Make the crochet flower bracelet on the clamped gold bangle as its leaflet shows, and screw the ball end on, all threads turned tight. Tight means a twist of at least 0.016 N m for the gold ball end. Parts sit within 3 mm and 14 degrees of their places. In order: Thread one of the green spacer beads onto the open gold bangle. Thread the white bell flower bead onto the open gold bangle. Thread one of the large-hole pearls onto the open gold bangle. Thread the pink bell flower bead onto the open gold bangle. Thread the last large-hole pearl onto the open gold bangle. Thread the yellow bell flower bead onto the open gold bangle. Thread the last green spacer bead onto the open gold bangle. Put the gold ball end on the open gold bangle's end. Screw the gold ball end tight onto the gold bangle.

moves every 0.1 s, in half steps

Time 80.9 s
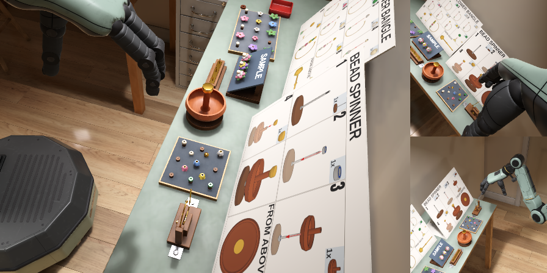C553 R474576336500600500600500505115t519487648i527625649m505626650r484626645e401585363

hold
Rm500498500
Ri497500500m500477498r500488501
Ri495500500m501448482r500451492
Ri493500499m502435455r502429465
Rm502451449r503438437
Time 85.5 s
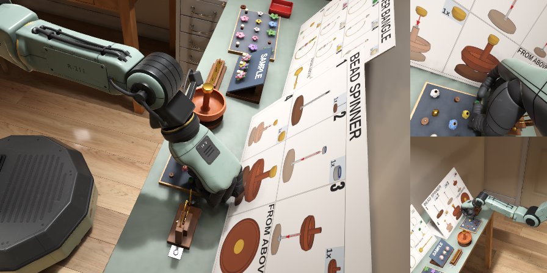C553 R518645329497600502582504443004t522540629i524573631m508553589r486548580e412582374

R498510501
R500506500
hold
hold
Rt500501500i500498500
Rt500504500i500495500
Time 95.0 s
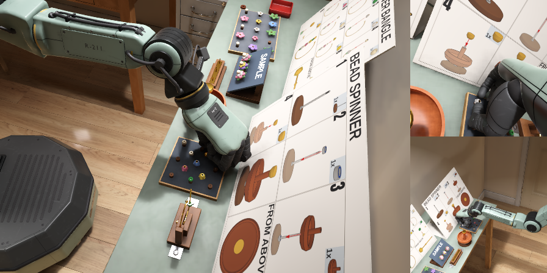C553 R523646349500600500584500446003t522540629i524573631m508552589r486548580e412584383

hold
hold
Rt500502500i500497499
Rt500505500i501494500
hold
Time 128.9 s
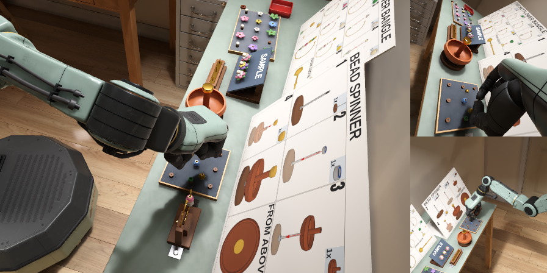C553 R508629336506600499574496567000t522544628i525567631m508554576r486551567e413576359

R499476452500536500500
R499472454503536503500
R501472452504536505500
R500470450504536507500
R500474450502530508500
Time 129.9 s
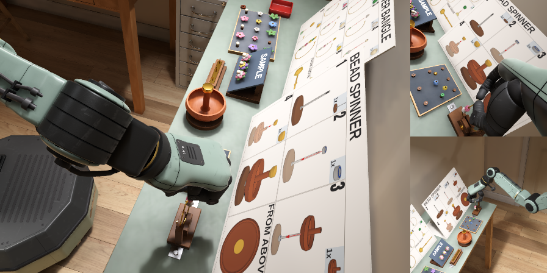C553 R508621315500600501597500525000t522544628i525567631m508554576r486551567e412574354

R499502502
hold
hold
hold
R500504500
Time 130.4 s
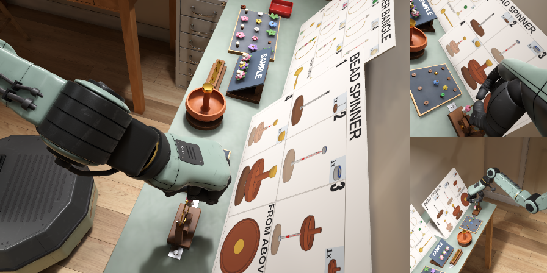C553 R508622315500600500597500526000t522544628i525567631m508554576r486551567e412574354

R500508500t500504499i501495497
R500508500
R500508500
R500508500
R500508500
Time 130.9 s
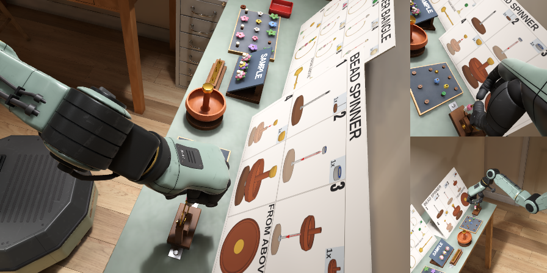C553 R508624315500600500597500526000t522544629i525567631m508554576r486551567e412574354

R500510500
R501508502
hold
hold
hold
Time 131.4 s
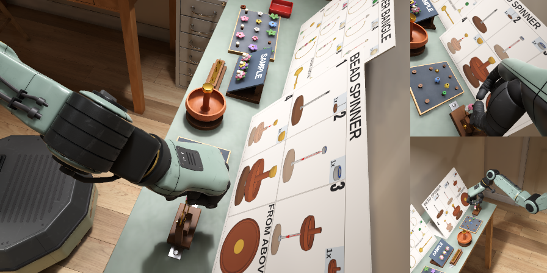C553 R508625315500600500597500526000t522544629i525567631m508554576r486551567e412574354

R500510500
R500518500
R500518500
R498514501t500503499i501496498
R498508501t500501499i500499499
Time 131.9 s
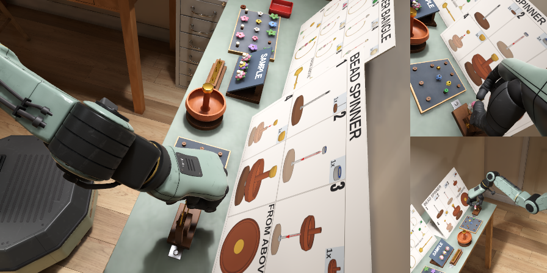C553 R508629315500600501597500526000t522544629i525567631m508554576r486551567e412575355

Rt500499500i500501500
hold
Rt500499500i500501500
Rt500497500i499503500m500499503r500499502
Rt500496500i499505500m500499507r500499506
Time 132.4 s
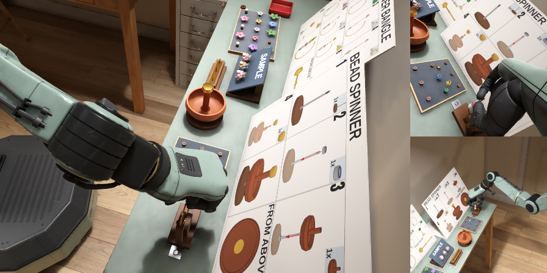C553 R508629315500600500597500526000t522542629i524569631m508553577r486551568e411575355

Rt500497500r500499507
Rm500500507r500499507
Rm500500507r500499506
Rm500500506r500498505
hold
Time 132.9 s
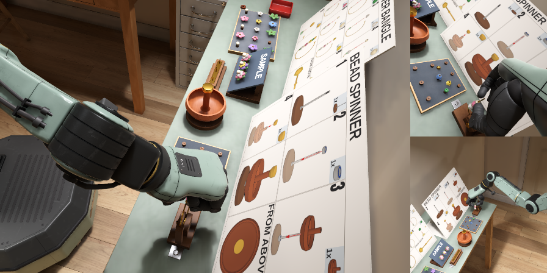C553 R508629315500600500597500526004t522539629i524573631m508552588r487549579e411575355

Rm500500502
R500496500r500500501
R500488500
R500468500
R501452504500502500500
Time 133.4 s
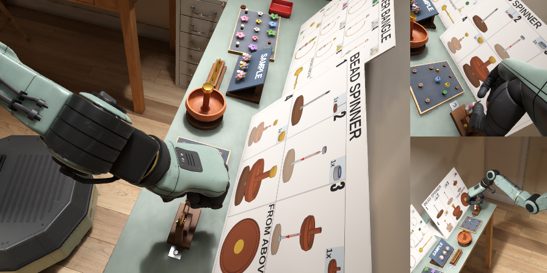C553 R508624315500600500597500525004t522539629i524573631m508552589r486548580e412575355

R504458515500512500500
R508478529500522500500
R511506537500530500500
R513526538500534500500
R511536537500536500500
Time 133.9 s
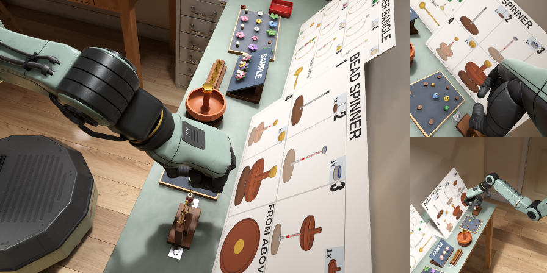C553 R510624324500600501600500500004t522539629i524573631m508552589r487548580e409580363

R510534535498536501500
R509538533498536501500
R508540529499536498500
R507542523499532498500
R505542517498524501500
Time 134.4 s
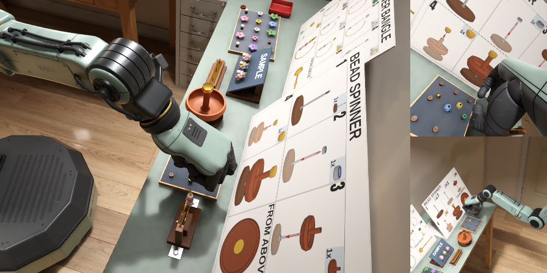C553 R512635331500600500595500468004t522539629i524573631m508552589r487548580e405586373

R503536512498514501500
R501528504500506500500
R501516502500502500500
hold
hold
R498500501
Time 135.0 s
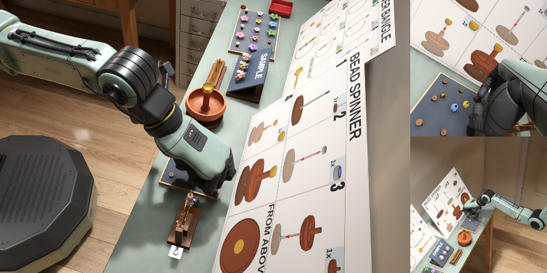C553 R513640332500600500593500463004t522539629i524573631m508552589r487548580e405587375

R499502502
R502512508
R506522515
R506524515
R503524510
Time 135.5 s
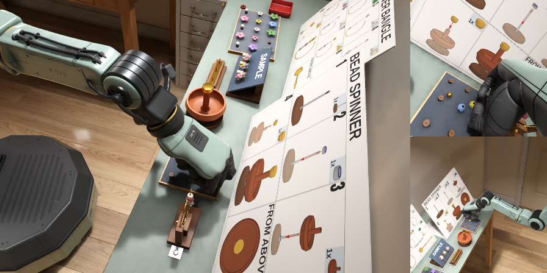C553 R514644335500600500593500463004t522539629i524573631m508552589r487548580e405587376

R501520504
R500516500
R500510500
R500506500
hold
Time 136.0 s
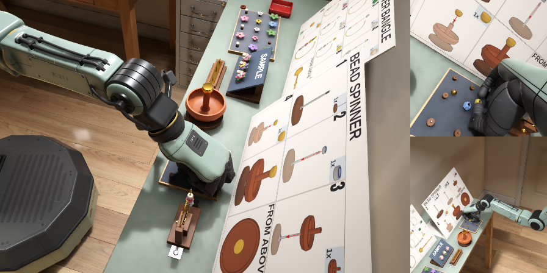C553 R514648335500600500593500463004t522539629i524573631m508552589r487548580e405587376

hold
Rt500502500i500498500
Rt501505500i501495500
hold
Rt500504500i500495500
Rt500500499i500499499
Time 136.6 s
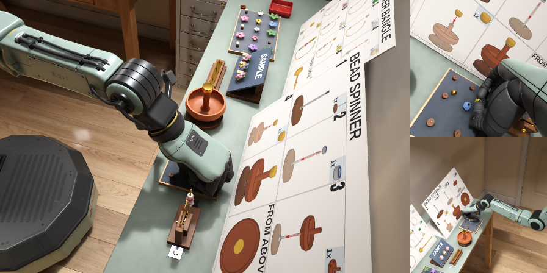C553 R514647335500600500593500463000t522542629i524570632m508552589r487548580e405587376

Rt500502498i500497498m500500498r500500498
Rt501504497i501496497m500500496r500500496
R500498500t501504498
R498494501i501495498m500500496r500500496
R500486500m500500496r500500497
